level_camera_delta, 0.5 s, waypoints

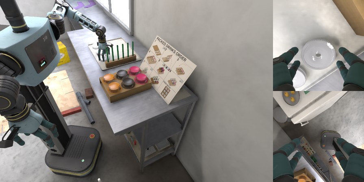R -328 510 285, 0 100 0, -100 0 5, 84, tips 18 -50 132, 19 50 131, -19 50 131, -19 -50 131. L -267 774 1213, 0 100 0, -31 0 -95, 92, tips 19 54 131, 19 -54 131, -19 -54 131, -19 54 132. Base. Camera 1698, 1 70 71, 100 -1 0

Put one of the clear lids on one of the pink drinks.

R500500500i500500500m500500500r500500500 L500508499500500500501t500500500i500500500m500500500r500501500 B500500500
